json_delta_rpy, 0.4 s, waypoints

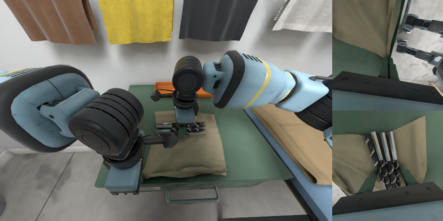R 489 -52 818, 0 0 -100, 100 2 0, 64. L 324 72 827, -8 -2 -100, -100 -1 8, 2. Base. Head 0 45. Camera 242 0 1153, 71 0 -71, 0 -100 0

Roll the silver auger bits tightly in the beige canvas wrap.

{"right": {"position": {"x": -16.5, "y": -5.7, "z": 0.0}, "rotation": {"roll": -0.5, "pitch": 0.4, "yaw": -0.8}}, "left": {"position": {"x": 0.0, "y": 0.3, "z": 0.0}, "grip": 0.00}, "head": {"pan": -0.1, "tilt": -0.2}}
